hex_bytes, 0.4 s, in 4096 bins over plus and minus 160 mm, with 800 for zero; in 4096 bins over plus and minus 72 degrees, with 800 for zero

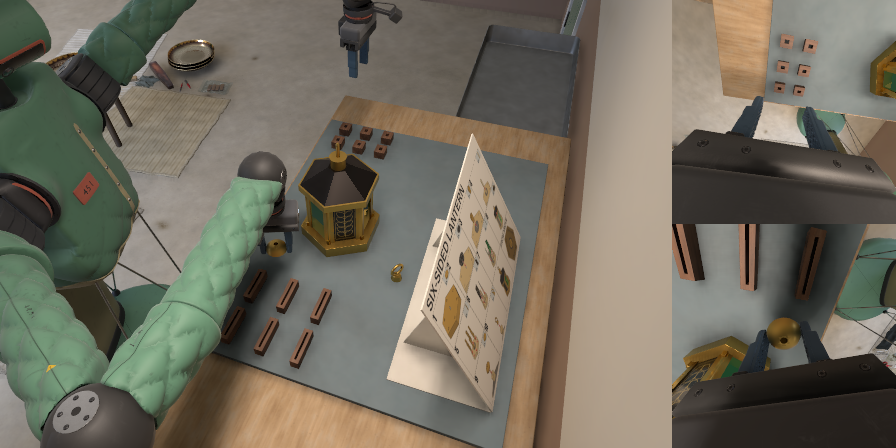R -157 845 682, 0 100 0, -100 0 -3, 44. L 32 684 1115, 0 100 0, -41 0 -91, 56. Base. Camera 918, -3 75 66, 100 3 0

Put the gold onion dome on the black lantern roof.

6F26754007FD802800B047FC8007FE8008008007DE800800800
